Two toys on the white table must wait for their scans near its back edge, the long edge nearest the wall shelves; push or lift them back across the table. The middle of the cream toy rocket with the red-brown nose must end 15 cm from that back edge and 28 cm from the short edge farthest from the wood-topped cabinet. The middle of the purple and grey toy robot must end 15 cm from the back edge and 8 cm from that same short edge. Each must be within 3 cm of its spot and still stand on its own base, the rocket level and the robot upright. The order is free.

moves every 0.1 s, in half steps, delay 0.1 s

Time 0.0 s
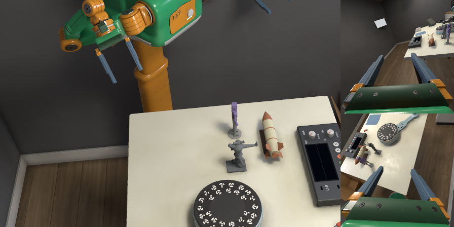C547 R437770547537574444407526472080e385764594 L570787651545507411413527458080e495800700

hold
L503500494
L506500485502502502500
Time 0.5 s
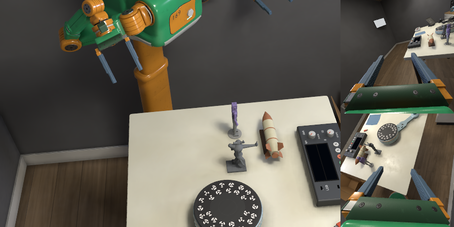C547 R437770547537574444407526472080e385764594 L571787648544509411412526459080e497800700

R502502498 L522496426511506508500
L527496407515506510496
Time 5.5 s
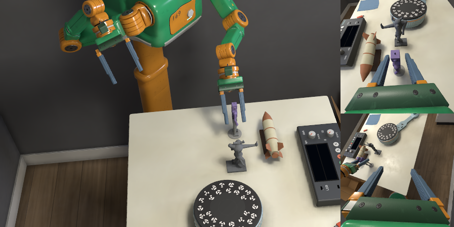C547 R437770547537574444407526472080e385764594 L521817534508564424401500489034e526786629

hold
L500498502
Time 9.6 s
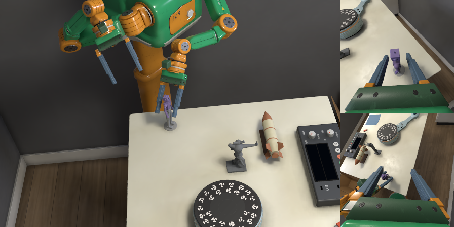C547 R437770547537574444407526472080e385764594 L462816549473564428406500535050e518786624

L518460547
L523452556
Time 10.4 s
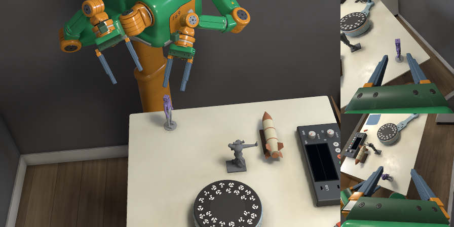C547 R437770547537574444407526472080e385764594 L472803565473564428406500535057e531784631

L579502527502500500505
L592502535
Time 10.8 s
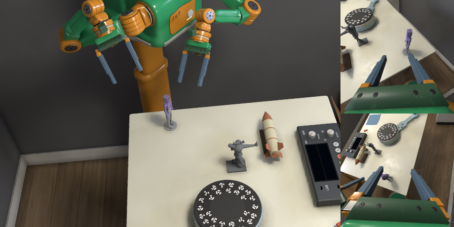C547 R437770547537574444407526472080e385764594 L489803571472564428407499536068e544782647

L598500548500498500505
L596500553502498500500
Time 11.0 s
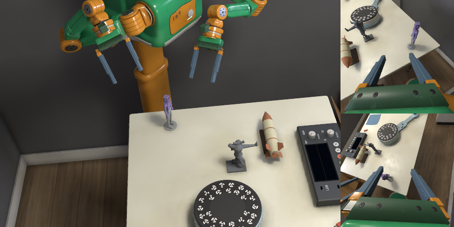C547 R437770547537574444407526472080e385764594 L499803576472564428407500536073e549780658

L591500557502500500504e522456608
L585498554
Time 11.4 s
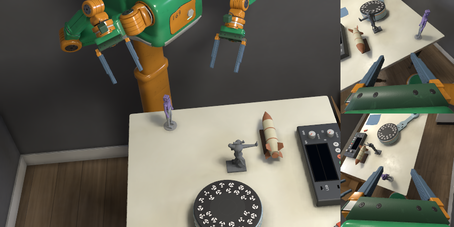C547 R437770547537574444407526472080e385764594 L518802587472564428407499536077e551771679

L550498533500498498503
L534500521
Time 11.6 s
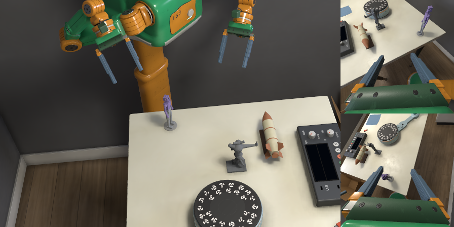C547 R437770547537574444407526472080e385764594 L524802591473564428406500535080e550769685

L520502513
L509502507
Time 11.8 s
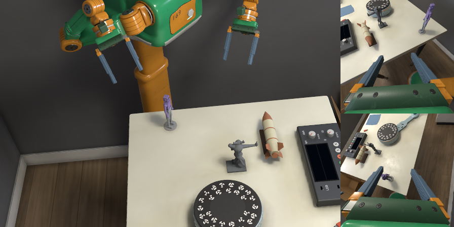C547 R437770547537574444407526472080e385764594 L527802593473564428406500535080e550768687

hold
hold
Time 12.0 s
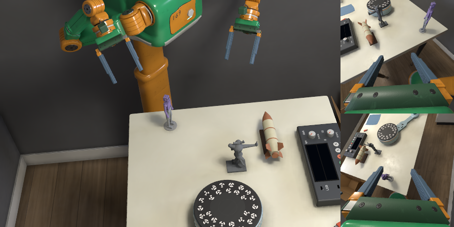C547 R437770547537574444407526472080e385764594 L527802594473564428406500535080e549768687

hold
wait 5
R502498498500500498500
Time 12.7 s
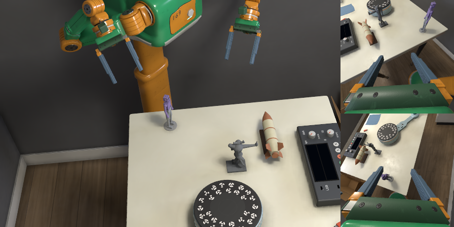C547 R437770547537574444407526472080e385764594 L527802594473564428406500535080e550768687

R509496491503502496500 L500500500
R517494482505502495500e502490468
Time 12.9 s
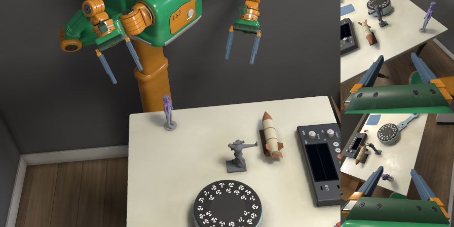C547 R438770546538574444407527473080e385763593 L527802594473564428406500535080e550768687

R524494475505502493500e506490458
R531494468505504491500e511490449
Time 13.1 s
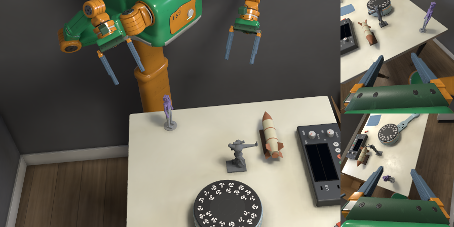C547 R440769543539574446408530474080e385762588 L527802594473564428406500535080e550768687

R540494461509506491500e514482439
R550496456512506489500e521478434
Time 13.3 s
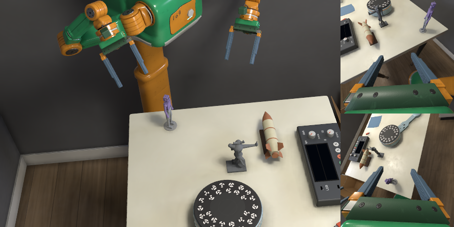C547 R444768539540575447409533477080e387760582 L527802593473564428406500535080e550768687

R561500454514508490500e530478427
R573506453513510492500e539476423
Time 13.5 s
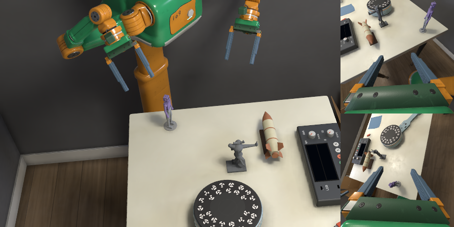C547 R450769534542576451409538482080e390758574 L527802593473564428406500535080e550768687

R585514455513512492500e551478420
R593524458515514494500
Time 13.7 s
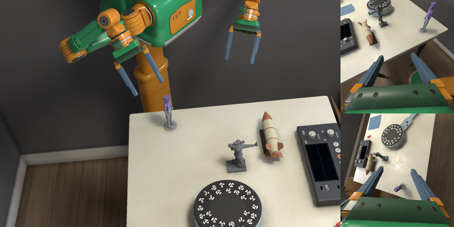C547 R459770529541578453409541487080e395755566 L527802593473564428406500535080e550768687

R600532463513516496500
R609542472510516499500
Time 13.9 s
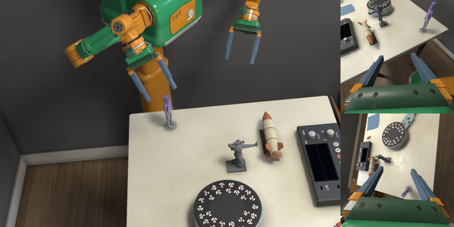C547 R469774524539580456409542495080e403753558 L528802593473564428406500535080e550768687

R613550483508516501500e597488441 L497500504
R614556491504516503500e602488451
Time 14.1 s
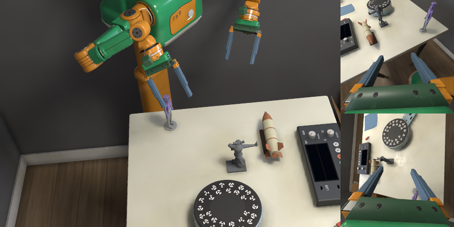C547 R481779522536583457409541502080e414752551 L527802593473564428406500535080e550768687

R613558501500514502500
R611562513496512501500
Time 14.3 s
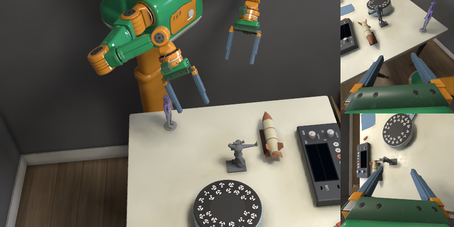C547 R493785521532583455408539507080e425751547 L527802593473564428406500535080e550768687

R608564523492508501500e609506487
R603562530488506498500e607506498
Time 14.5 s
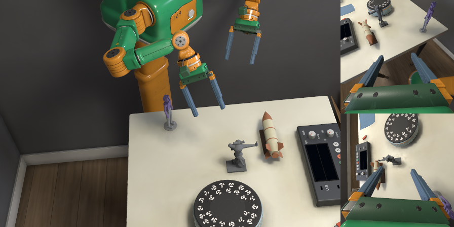C547 R504792523529583452408538510080e437752545 L527802593473564428406500535080e550768687

R596554537484502496500e600512508
R589550544485500494500e589518514
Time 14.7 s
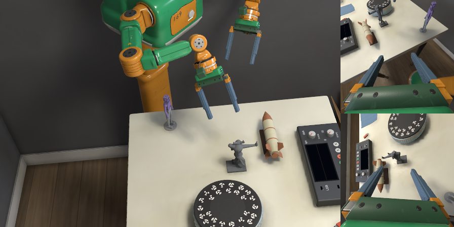C547 R514798526528580447408539509080e448753546 L528802593473564428406500535080e550768687

R580544549485496492500e582518521
R572538550485494490500e573514526
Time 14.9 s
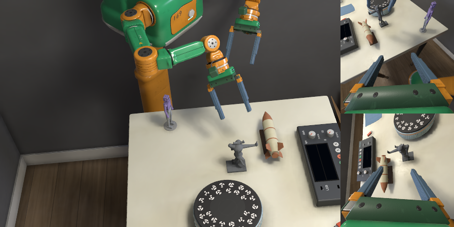C547 R523803531530576443409541507080e457755548 L528802594473564428406500535080e550768687

R562530547487492488500e561514524
R553524544489492488500e551514527
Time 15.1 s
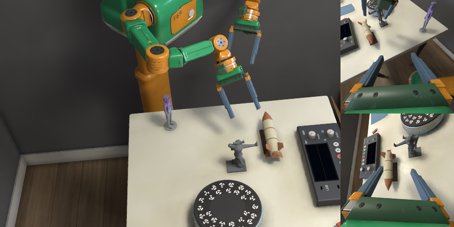C547 R530807536534572440410544502080e464756551 L528802594473564428406500535080e550768687

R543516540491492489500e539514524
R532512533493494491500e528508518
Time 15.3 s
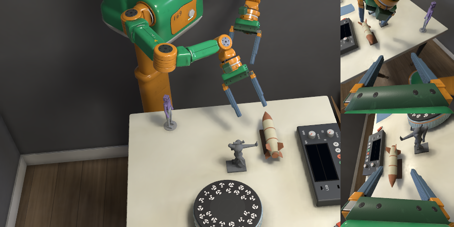C547 R535808540538569438412548498080e468757553 L528802594473564428406500535080e550768687

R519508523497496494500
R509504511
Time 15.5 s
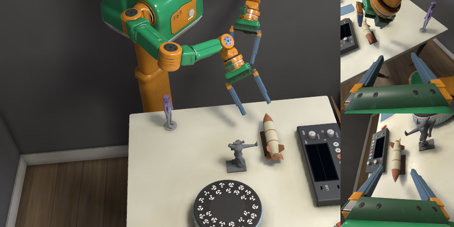C547 R538809542541567437413550496080e471758555 L528802594473564428406500535080e550768687

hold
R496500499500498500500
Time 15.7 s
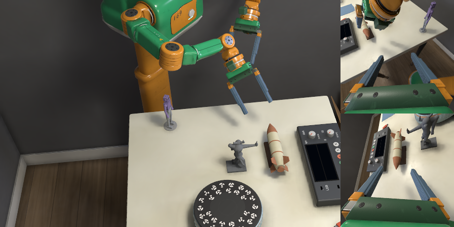C547 R538810543541567438413550496080e471758555 L528802594473564428406500535080e550768687

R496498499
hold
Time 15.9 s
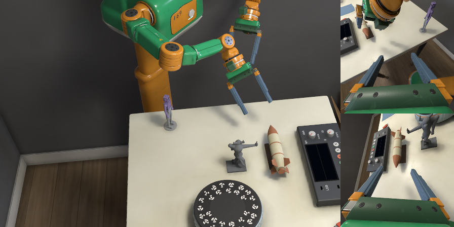C547 R538810543541567438413550496080e471758555 L528802594473564428406500535080e550768687

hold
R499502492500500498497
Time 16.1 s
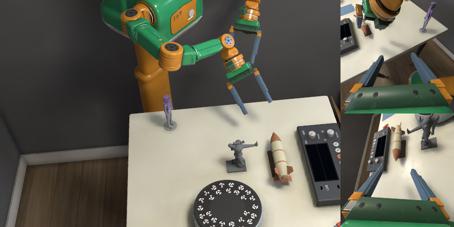C547 R538810543541567438413550496080e471758555 L528802594473564428406500535080e550768687

R501508480501500494489
R506514458499498490500
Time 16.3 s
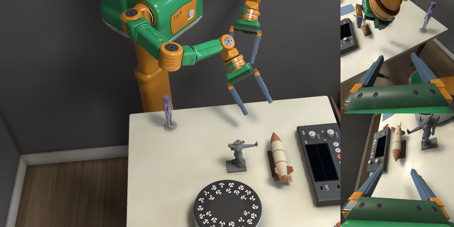C547 R539811540543566438415552496069e470759554 L528802594473564428406500535080e550768687

R510522439500498486494
R519534432500498488500
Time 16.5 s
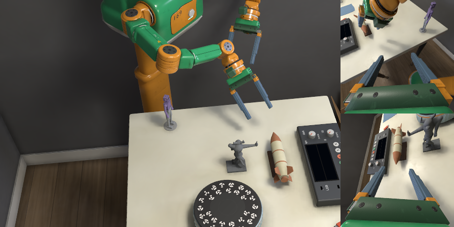C547 R540813535546564438417555495063e467761553 L528802594473564428406500535080e550768687

R530542431501500490493
R534546440
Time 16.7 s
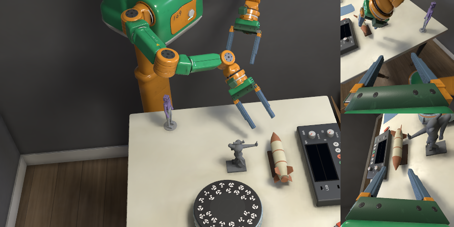C547 R543817527548563439419558495056e467764553 L527802594473564428406500535080e550768687

R535548450
R529540462
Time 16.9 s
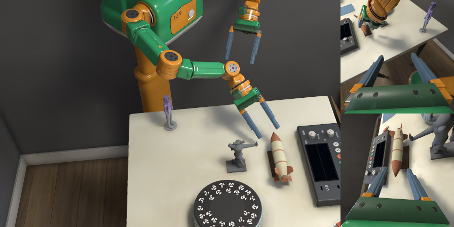C547 R547822522548563439419558496056e470767556 L528802594473564428406500535080e550768687

R522530471
R515520480
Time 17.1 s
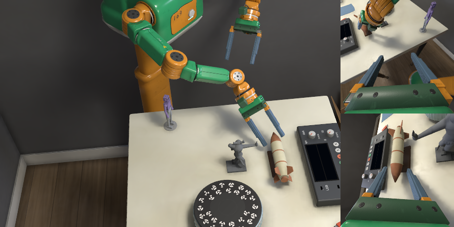C547 R550826518548563439419558496056e473770559 L528802594473564428406500535080e550768687

R508514489
R501506496
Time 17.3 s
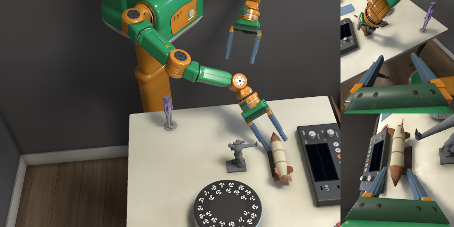C547 R552828517549562439419559496056e475771562 L528802594473564428406500535080e550768687

R498500500
hold
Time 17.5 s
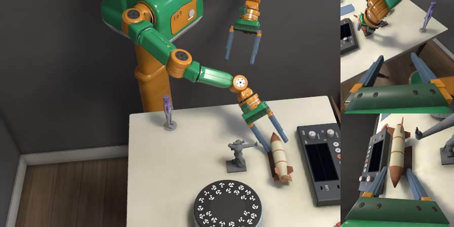C547 R552828516549562439419559495056e476772562 L528802594473564428406500535080e549768687

R498498502498500500477
hold
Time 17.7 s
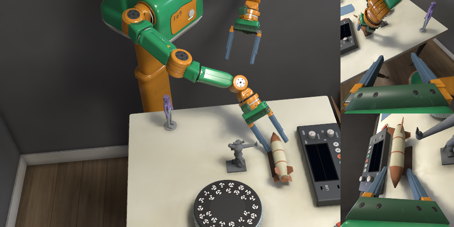C547 R552828516549562438419559495050e476772562 L528802594473564428406500535080e549768687

R496500501500500500500
hold
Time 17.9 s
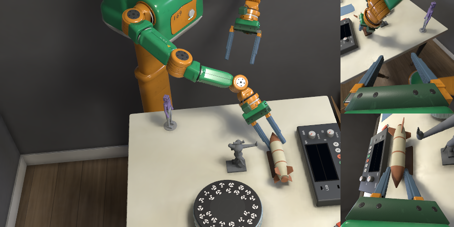C547 R552828516549562438419559495036e476772562 L528802594473564428406500535080e549768687

R494498501
R496492501
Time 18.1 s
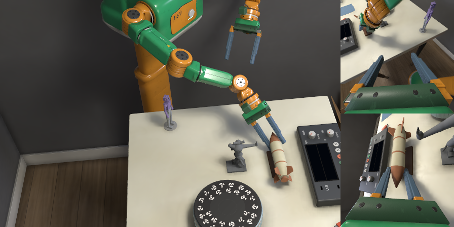C547 R552828516549562438419559495036e476772562 L528802594473564428406500535080e550768687

R496480501
R496466501
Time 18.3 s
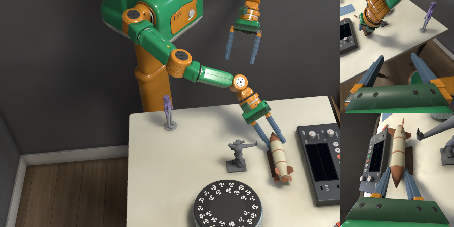C547 R552826516549562439419559495036e475771561 L528802593473564428406500535080e550768687

R496460501
R496464501
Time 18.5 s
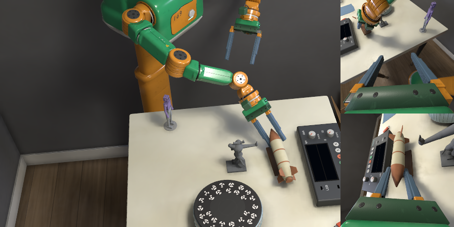C547 R552822516549562439419559495035e474768560 L528802594473564428406500535080e549768687

R496476501
hold
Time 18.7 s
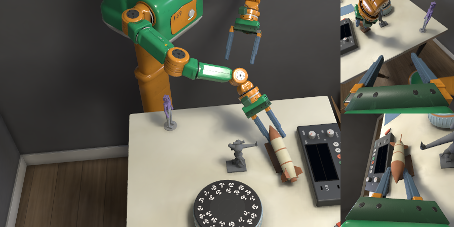C547 R552819516549562439419558495033e474767559 L527802594473564428406500535080e549768687

hold
hold
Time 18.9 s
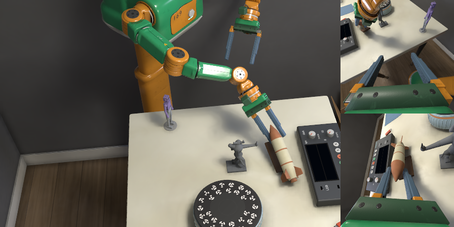C547 R552819516549562439419558495033e474767559 L528802594473564428406500535080e549768687

hold
R495504505498496500500
R492510511498492500500
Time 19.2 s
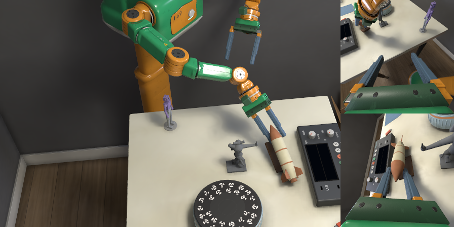C547 R552819516549562439419559495033e473767559 L528802594473564428406500535080e549768687

R490518517496488499500
R489522521494484497500
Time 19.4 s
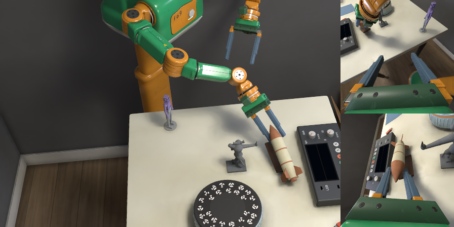C547 R551821518551561440419559492033e472768557 L528802594473564428406500535080e549768687

R491524521494484497500
R492522517496484499500
